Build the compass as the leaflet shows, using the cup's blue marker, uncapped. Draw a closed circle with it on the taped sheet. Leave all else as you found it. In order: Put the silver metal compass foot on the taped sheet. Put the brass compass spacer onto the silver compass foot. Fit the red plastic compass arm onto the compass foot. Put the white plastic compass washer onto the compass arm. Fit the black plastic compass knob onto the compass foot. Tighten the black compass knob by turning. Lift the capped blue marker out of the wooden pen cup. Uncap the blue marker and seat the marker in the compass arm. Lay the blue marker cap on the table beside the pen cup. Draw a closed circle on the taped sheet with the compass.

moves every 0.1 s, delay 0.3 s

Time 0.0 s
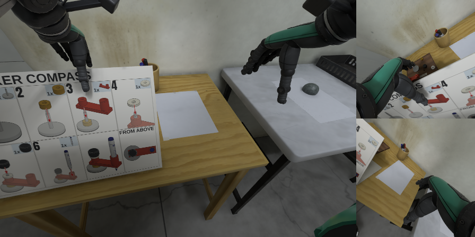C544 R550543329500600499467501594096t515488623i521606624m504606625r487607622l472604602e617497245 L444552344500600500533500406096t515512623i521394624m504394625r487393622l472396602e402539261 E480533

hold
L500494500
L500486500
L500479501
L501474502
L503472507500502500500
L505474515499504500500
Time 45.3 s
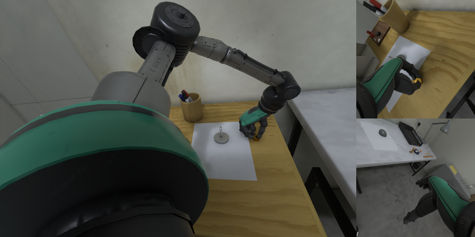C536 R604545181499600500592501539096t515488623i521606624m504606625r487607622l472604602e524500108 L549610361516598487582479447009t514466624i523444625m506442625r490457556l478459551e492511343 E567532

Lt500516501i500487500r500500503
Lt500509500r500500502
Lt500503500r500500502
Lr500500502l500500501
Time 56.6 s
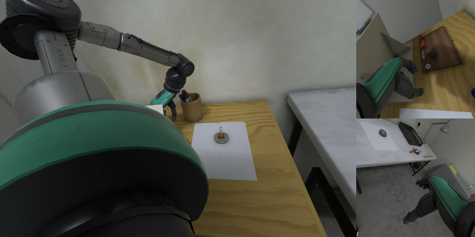C536 R603545181499600500592501539096t515488623i521606624m504606625r487607622l472604602e524500108 L463587376501600500598499521050t515486625i524421626m507421625r490460566l478461560e441493329 E567532

L449506508500479501500
L449509508500479500500
L451511508500480500500
L455510507500482501500
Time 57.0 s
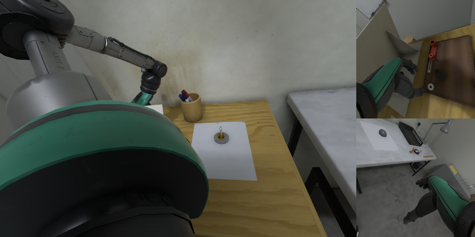C536 R603545181499600500592501539096t515488623i521606624m504606625r487607622l472604602e524500108 L441589380500600500586500551050t515486625i524421626m507421625r490460566l478461560e438494328 E567532

L460509506500484501500
L468507505500488501500
L477506503500491501500
L488503501500495500500
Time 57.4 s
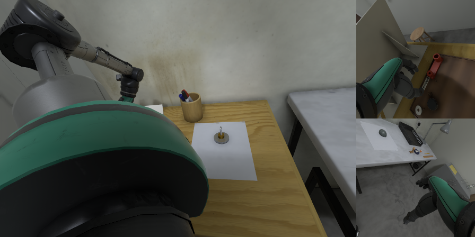C536 R603545181499600500592501539096t515488623i521606624m504606625r487607622l472604602e524500108 L421594383500600500568500573050t515486625i524421626m507421625r490460566l478461560e436500331 E567532

hold
hold
hold
hold
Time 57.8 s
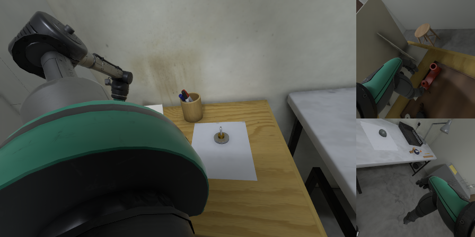C536 R603545181499600500592501539096t515488623i521606624m504606625r487607622l472604602e524500108 L415596384501600500562500579050t515486625i524421626m507421625r490460566l478461560e436503332 E567532

L501506501t500497500i500504500m500503500
L502513501t500495500i500506500m500505500
L502516500t500495500i500506500m500505500
L502515500t500495500i500506500m500505500
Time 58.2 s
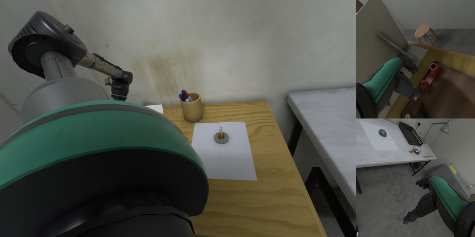C536 R603545181499600500592501539096t515488623i521606624m504606625r487607622l472604602e524500108 L415597384500600500562500579049t515485625i524422626m507422625r490460566l478461560e436504333 E567532

L501514500t500495500i500507500m500505500
L500512500t500495500i500506500m500505500
L500510500t500495500i500507500m500505500
L500508500t500495500i500507500m500505500
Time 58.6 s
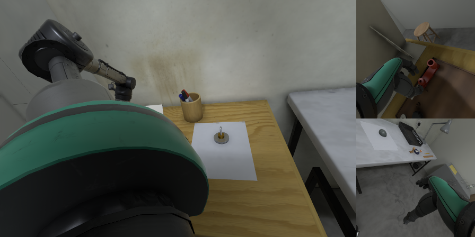C536 R603545181499600500592501539096t515488623i521606624m504606625r487607622l472604602e524500108 L416603384500600500562500579035t515479625i524430626m507428625r490460566l478461560e436508335 E567532

Lt500494500i500507500m500505500
L500501500t500494500i500507500m500505500
Lt500494500i500507500m500505500
Lt500499499i500502499m500505500
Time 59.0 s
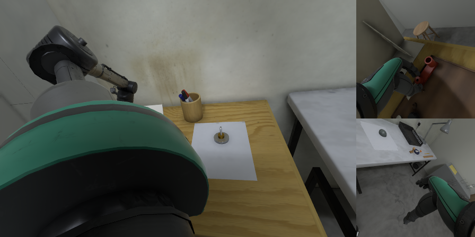C536 R603545181499600500592501539096t515488623i521606624m504606625r487607622l472604602e524500108 L416607384500600500562500579022t515473625i524439626m507435625r490460566l478461560e437510336 E567532

Lm500505500
Lm500505500
Lm500506500
Lt501493499i499504499m500502499l501500499
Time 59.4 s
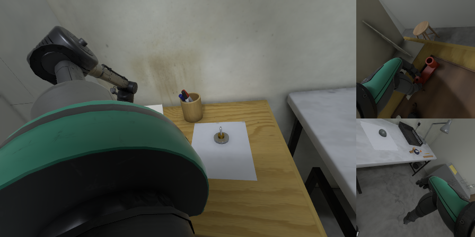C536 R603545181499600500592501539096t515488623i521606624m504606625r487607622l472604602e524500108 L416607384500600500562500579017t515473625i524441626m507441626r490460566l478461560e437510336 E567532

L500498500t501484496i498508498m499504497r500500497l501500497
L500492500t501480494i498509497m499505496
L500485500t501482495m499506496r500500497
L502480500500501500500m500507497r500500497l501500497
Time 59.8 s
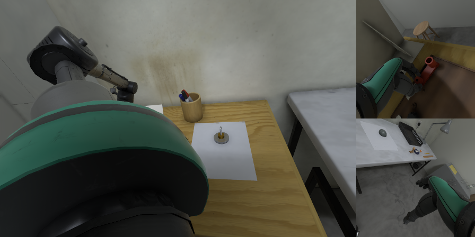C536 R603545181499600500592501539096t515488623i521606624m504606625r487607622l472604602e524500108 L416607384500600500562500579015t515472624i524441626m506442626r490460565l479461559e437510336 E567532

L506478500500503500500i498510497m500508497
L515479500500508500500t503483495r500500497
L524479501500513500500t503482495r500500497l500500498
L533476502500519500500t503481494i498511496m499509496l500500498
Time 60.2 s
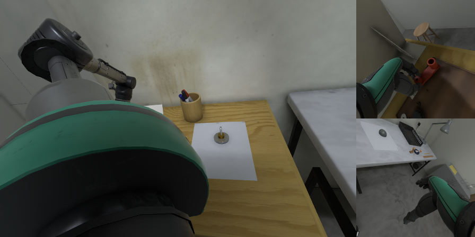C536 R603545181499600500592501539096t515488623i521606624m504606625r487607622l472604602e524500108 L417599384500600500564500577014t514470624i524441626m506442625r490460561l479461555e436505333 E567532

L540473502500523500500t503479493i498512495m499510495r500499497l500500498
L544473501500525500500t503477493i498513495m499511495l500499498
L546475501500526500500t503477492m500510495
L545480499500526500500r499499499
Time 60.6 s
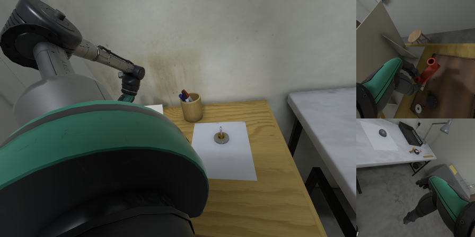C536 R603545181499600500592501539096t515488623i521606624m504606625r487607622l472604602e524500108 L430589385500600500582500558013t514470624i524442626m506443625r491460558l479461553e438496329 E567532

L545485498499526500500l500499499
L545488497499526500500
L544490495500526499500r500499499
L544492494500526499500
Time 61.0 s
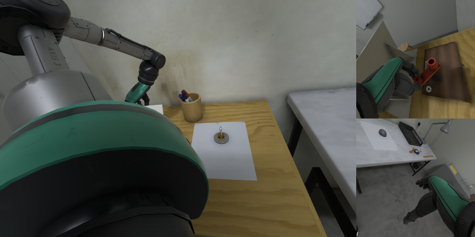C536 R603545181499600500592501539096t515488623i521606624m504606625r487607622l472604602e524500108 L450580384499600500598501522013t514470624i525442626m506443625r490458557l479460552e440489326 E567532

L544494494500525500500
L544498493500525500500
L544501491500526499500
L544503490499526499500
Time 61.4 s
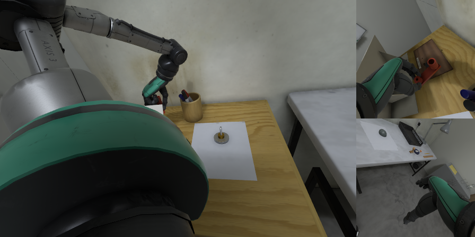C536 R603545181499600500592501539096t515488623i521606624m504606625r487607622l472604602e524500108 L470576382499600500598501483013t514470624i525442626m506442625r490458556l478459551e442487325 E567532

L543504490499526500500
L543508489500526500500
L543512487500526499500
L542517485500526499500
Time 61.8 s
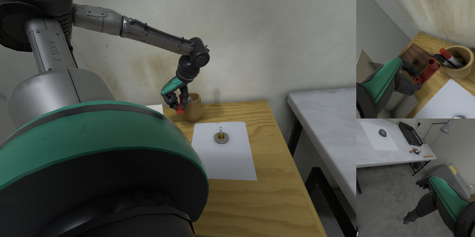C536 R603545181499600500592501539096t515488623i521606624m504606625r487607622l472604602e524500108 L489577378499600499584501446013t514470624i525442626m506442625r490458556l478459551e445489328 E567532

L540519485500525499500
L536518486500522499500
L531515488500518499500
L522511491500513499500
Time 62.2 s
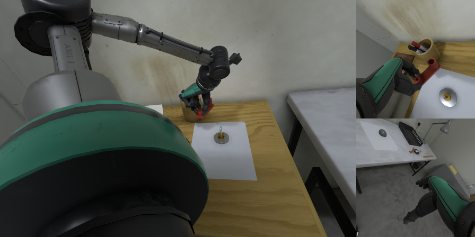C536 R603545181499600500592501539096t515488623i521606624m504606625r487607622l472604602e524500108 L507584372499600500557501418013t514470624i525442626m506442625r490458556l478459551e450494334 E567532

L515508494500509499500
L508503497500505500500
L502501499
hold
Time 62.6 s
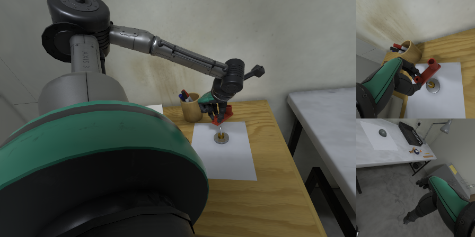C536 R603545181499600500592501539096t515488623i521606624m504606625r487607622l472604602e524500108 L517589367499600500539501408013t514470624i525442626m506442625r490458556l478459551e453499338 E567532

L499500500500500499500
hold
L500499500
hold
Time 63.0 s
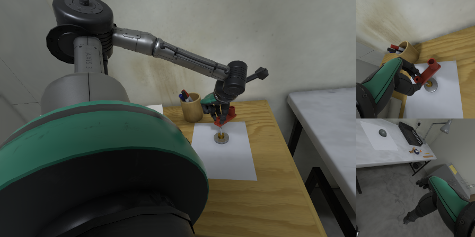C536 R603545181499600500592501539096t515488623i521606624m504606625r487607622l472604602e524500108 L518589367499600500537500407013t514470624i525442626m506442625r490458556l478459551e453500338 E567532

hold
Lt504477492i496513494r500499500l500499500
L500501499501500500500
L500502499502500500500
L500501499502500501500
L500501500502500501500
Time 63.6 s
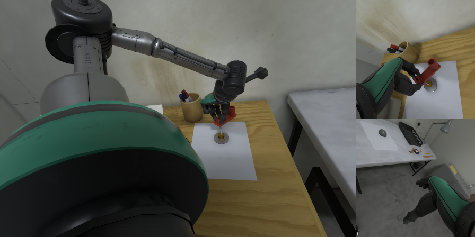C536 R603545181499600500592501539096t515488623i521606624m504606625r487607622l472604602e524500108 L518589367500600500537500407013t515470624i524442625m506442625r490457556l478459551e453500338 E567532

L501501500
L500501500502500500500
L500501500e504498500
L500501499502500500500
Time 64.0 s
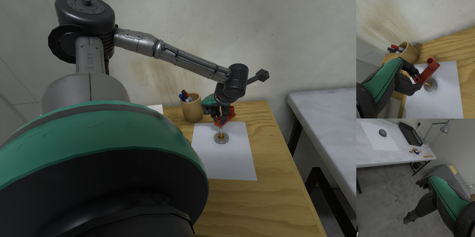C536 R603545181499600500592501539096t515488623i521606624m504606625r487607622l472604602e524500108 L518590367499600503537503407013t515470624i523442625m506443625r490457556l478458551e454500339 E567532

L500501499502500500500
L500502499
L500502499501500500500
L500501500502500500500
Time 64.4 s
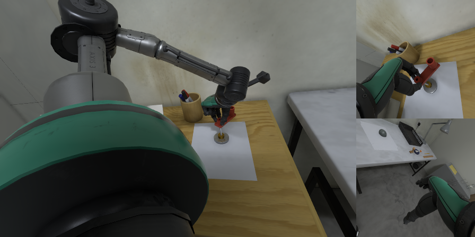C536 R604545181499600500592501539096t515488623i521606624m504606625r487607622l472604602e524500108 L518591367499600506537506407013t515470624i523442625m506443625r490457556l478458551e456500339 E567532

L501501500502500500500
L501504500
L500507500
L499508500
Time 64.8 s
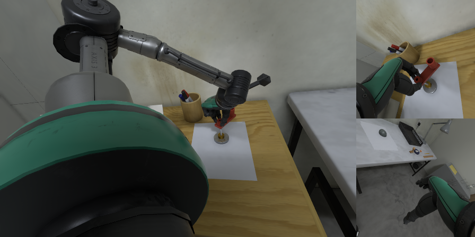C536 R604545181499600500592501539096t515488623i521606624m504606625r487607622l472604602e524500108 L518592367498600508537508408013t515470624i523442625m506443625r490457556l478458551e456501340 E567532

L500508500501500500500
L500508499t502477492i498513495
L500507500
L499506500
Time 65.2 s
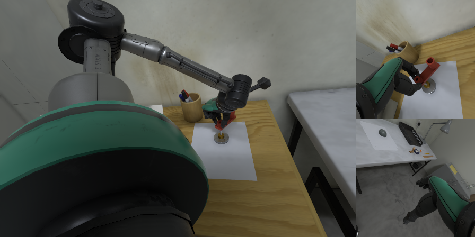C536 R604545181499600500592501539096t515488623i521606624m504606625r487607622l472604602e524500108 L519595367498600509537509408013t515470624i523442625m506443625r490457556l478458551e457503341 E567532

hold
hold
L499503500
L499501500
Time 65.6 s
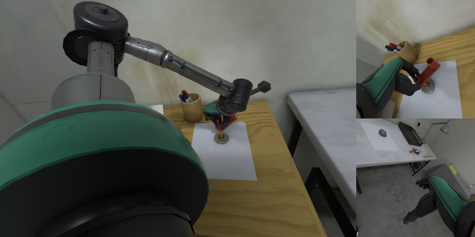C536 R604545181499600500592501539096t515488623i521606624m504606625r487607622l472604602e524500109 L519596367499599510537510408013t514470624i524442625m506442625r490457556l478458551e458504342 E567532

L499501500
hold
hold
hold
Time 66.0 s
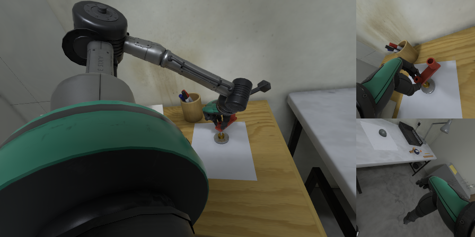C536 R603545181499600500592501539096t515488623i521606624m504606625r487607622l472604602e524500108 L519595367499600510537509408013t514470624i524442625m506442625r490457556l478458551e458503341 E567532

hold
hold
hold
L500500499
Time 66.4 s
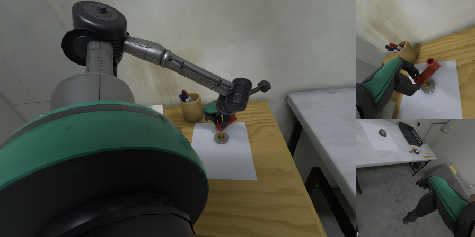C536 R604545181499600500592501539096t515488623i521606624m504606625r487607622l472604602e524500108 L519595367499600510537509408013t514470624i524442625m506442625r490457556l478458551e458503341 E567532

L501500499
hold
hold
L500500500
L500501500
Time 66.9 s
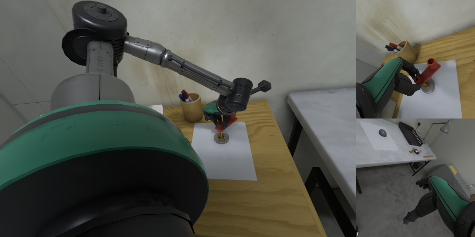C536 R603545181499600500592501539096t515488623i521606624m504606625r487607622l472604602e524500108 L519596367498600509537509408013t514470624i524442625m506442625r490457556l478458551e458504341 E567532

L500502500
L500502500
L500502500t504477492
L500502500
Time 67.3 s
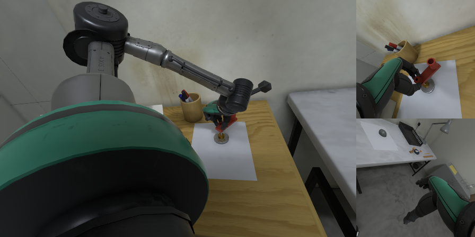C536 R604545181499600500592501539096t515488623i521606624m504606625r487607622l472604602e524500108 L519596367498600509537509408013t514470624i524442625m506442625r490457556l478458551e458504342 E567532

hold
hold
hold
L500505500
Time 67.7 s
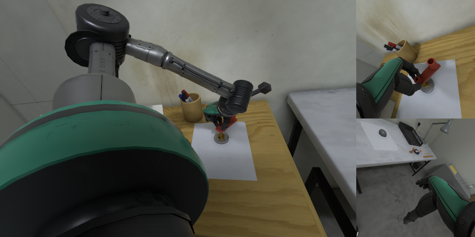C536 R604545181499600500592501539096t515488623i521606624m504606625r487607622l472604602e524500108 L519597367498600509537509408013t514470624i524442625m506442625r490457556l478458551e458505342 E567532

L500510500e505504503
L499512500
L500511500
L500511500
L500508500
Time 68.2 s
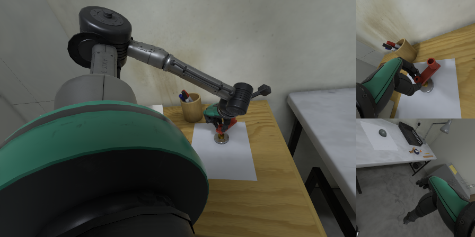C536 R604545181499600500592501539096t515488623i521606624m504606625r487607622l472604602e524500108 L519600367498600510537509408013t514470624i524442625m506442625r490457556l478458551e460506343 E567532

L500504500
hold
L500501499
hold
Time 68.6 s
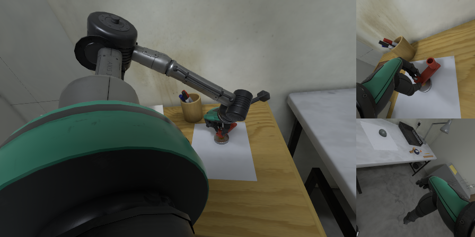C536 R604545181499600500592501539096t515488623i521606624m504606625r487607622l472604602e524500108 L519604367498600509537509408013t514470624i524442625m506442625r490457556l478458551e460509344 E567532

hold
Lt503485496i498509497m499507497
L500501500500501501500t501496499i500502499m500502499
Lt500501500i500499500m500499500
L500500500500500500500t500501500i500499500m501499500
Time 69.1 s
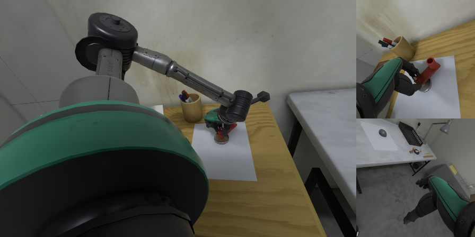C536 R604545181499600500592501539096t515488623i521606624m504606625r487607622l472604602e524500108 L519604367499600510537509408013t514470624i524442625m506442625r490457556l478458551e460509344 E567532

L500494500t500502500i500498500m500498500
L500488500t500502500i500498500m500498500
L500482500t500506500i500492500m500491500r500501502l500501501
L499479500t501511500i500487500m500486500r500500504l501503503
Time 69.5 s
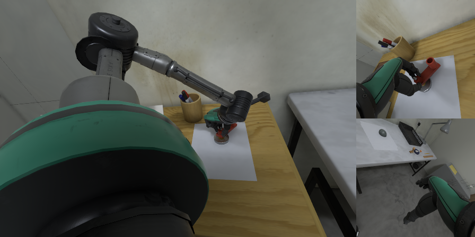C536 R604545181499600500592501539096t515488623i521606624m504606625r487607622l472604602e524500108 L519604367498600509537509408017t514472624i524439626m506440626r490457556l478458551e460508344 E567532

L499480500t501509500i500488500r500502506l500501504
L500484500t501505500r500501503l500501503
L500491500t500501500r500500502l500499504
Lr500502503l501501504
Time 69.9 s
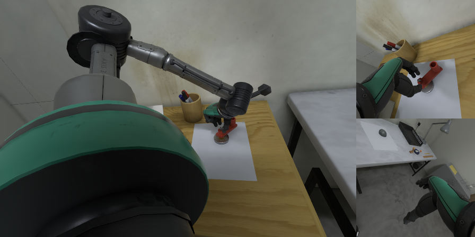C536 R604545181499600500592501539096t515488623i521606624m504606625r487607622l472604602e524500108 L519596367498600510537510408035t515479624i524430626m506429626r490458559l478460553e457503341 E567532

Ll501501504
Lr500501503
Ll500500501
Lt500503501i499495501m500504498
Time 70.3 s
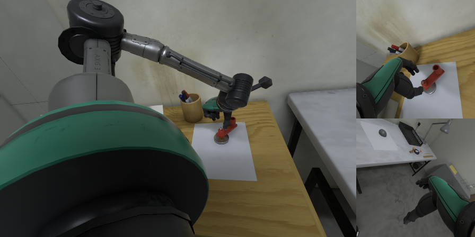C536 R604545181499600500592501539096t515488623i521606624m504606625r487607622l472604602e524500108 L519593367498600510537510408042t515482624i524425626m506425626r490460563l479460558e457502341 E567532

Lt500512502i497485502m499518487
Lt500522501i494476500m499530468
Lt500525498i493476497m500525458r500500501
Lt500519497i494484496m501513464
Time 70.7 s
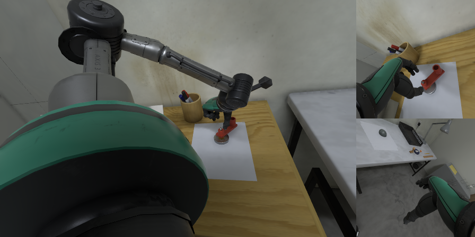C536 R604545181499600500592501539096t515488623i521606624m504606625r487607622l472604602e524500108 L519593367498600510537510408046t515486625i523419627m506431622r490460565l479461559e457502341 E567532

Lm501503484
Lm500502493
Lm500500496
L498500500500499500500t500493501i499503501
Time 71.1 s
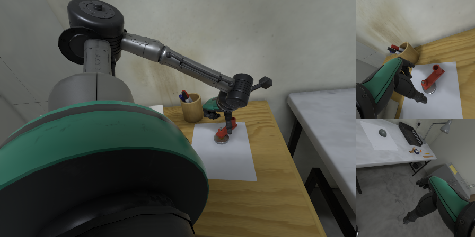C536 R604545181499600500592501539096t515488623i521606624m504606625r487607622l472604602e524500108 L519593367498600510537510408070t515511623i516395624m506456578r490460566l479461559e457502341 E567532

L490499501499493500500t500487502i499508502
L479498503499486499500t500485500i499511502e495493495
L470497505500481499500t500488495i500512501
L463497506499477499500t500490490i500511495
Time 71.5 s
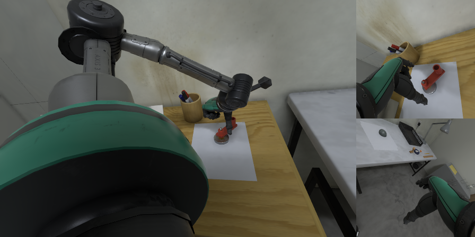C536 R604545181499600500592501539096t515488623i521606624m504606625r487607622l472604602e524500108 L517593367498600509541509409064t515506624i515397625m506456574r490460566l479461559e456502340 E567532

L460499507499475499500t501488483i500509491
L459501508499474499500i501510485
L458502508499474499500t501491491i502510486
L458503507499474499500t500496497i502510491
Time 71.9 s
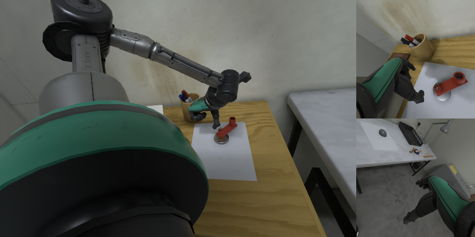C536 R604545181499600500592501539096t515488623i521606624m504606625r487607622l472604602e524500108 L502592369498600507568507427039t516489615i515414621m506456574r490460566l479461559e452498337 E567532

L459505508499474499500t500496499i500503496
L459506508499474499500i500503499
L459507508499474499500t500498500i500503499
L459509508499474499500t501500500i500502500
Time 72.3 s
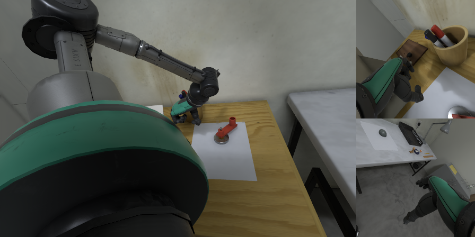C536 R604545181499600500592501539096t515488623i521606624m504606625r487607622l472604602e524500108 L484594373498600504591504459026t516481606i517425608m506456574r490460566l479461559e447495334 E567532

L459511509499474499500t500498500i500503500
L459512509499474500500t500493498i501507498m500500497r500500497l500500498
L462513508499476500500t499500500i500501500m501500500r499500500l501500500
L466513507499479499500t500502500i500497500m500500501r500500501l500500501
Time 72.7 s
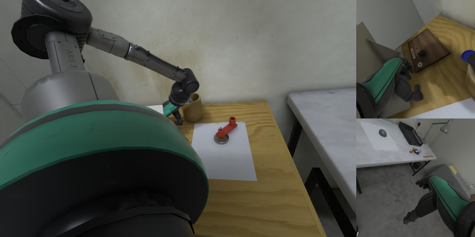C536 R604545181499600500592501539096t515488623i521606624m504606625r487607622l472604602e524500108 L466598377499600502600501497023t517480606i517427607m506456574r490460566l479461559e444495332 E567532

L473510506500483499500i499495501
L480507504500488500500
L490503502500493500500
hold
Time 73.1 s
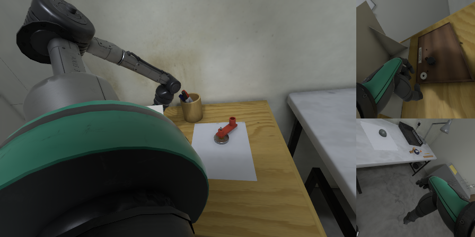C536 R604545181499600500592501539096t515488623i521606624m504606625r487607622l472604602e524500108 L452603380500600500596500529022t516479606i517427607m506456574r490460566l479461560e443499334 E567532

L500499500
hold
hold
L499507499500500498500
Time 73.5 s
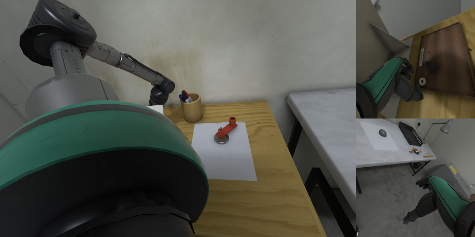C536 R604545181499600500592501539096t515488623i521606624m504606625r487607622l472604602e524500108 L449604380500600500594500535023t516480606i517427607m506456574r490460566l478461560e442500334 E567532

L499513499501500497500
L499515499501500497500
L500515499
L500514499
L500512500
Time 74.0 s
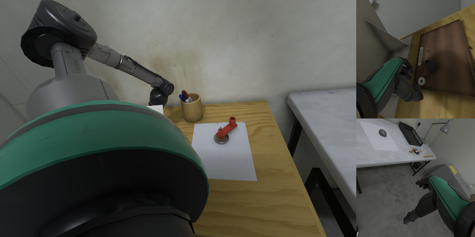C536 R604545181499600500592501539096t515488623i521606624m504606625r487607622l472604602e524500108 L449608380503600501594497535023t516480606i517427607m506456574r490460566l478461560e442501335 E567532

L499510500
L499508500
L500504500501501500500
hold
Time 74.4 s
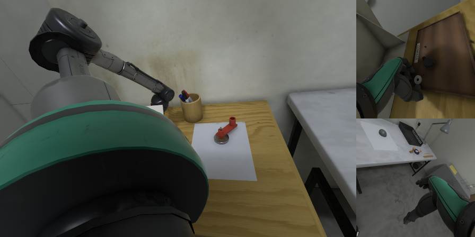C536 R604545181499600500592501539096t515488623i521606624m504606625r487607622l472604602e524500108 L449614380504600501594496535023t516480606i517427607m506456574r490460566l478461560e443505337 E567532

Lt500500501
hold
Lt500500502
hold
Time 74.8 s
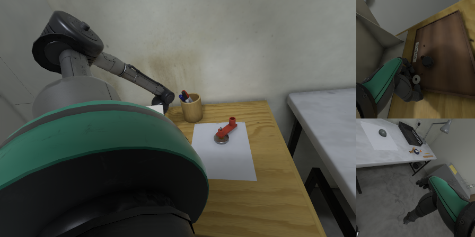C536 R604545181499600500592501539096t515488623i521606624m504606625r487607622l472604602e524500108 L449614380504600502594495534023t516479605i517427607m506456574r490460566l478461560e443505337 E567532

hold
L500502500499500500500t501496501i501505500
hold
Lt501496500
Li500504500
Li500504501
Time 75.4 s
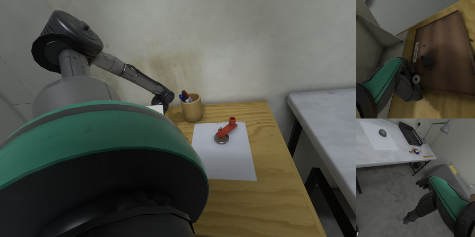C536 R604545181499600500592501539096t515488623i521606624m504606625r487607622l472604602e524500108 L449614380505600502594495534019t516478606i517430607m506456574r490460566l478461560e442505337 E567532

Lt500497501i500504501
Lt501497501i501505500
Lt501496501i501505500
L499502499t501496501i501505500
